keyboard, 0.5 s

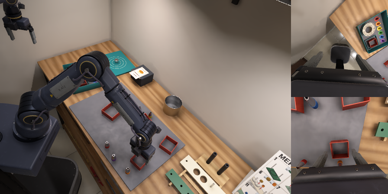R 77 862 411, 0 100 0, 75 0 -66, 79. L -596 637 942, 0 100 0, 99 0 -11, 110. Base. Camera 1791, 9 73 68, 99 -12 0

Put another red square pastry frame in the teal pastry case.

R> a1 f26 s3
